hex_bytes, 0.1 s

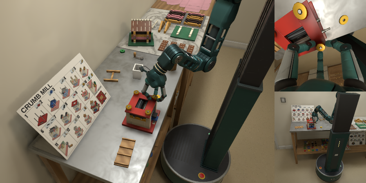R 81 707 706, 0 100 0, 97 0 26, 33, tips 0 -25 152, 22 13 152, -21 12 152. Base. Camera 1700, 0 69 72, 100 0 0

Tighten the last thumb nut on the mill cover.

800800800800800800CA08008128047DE7E37FD80F7F8801800800800
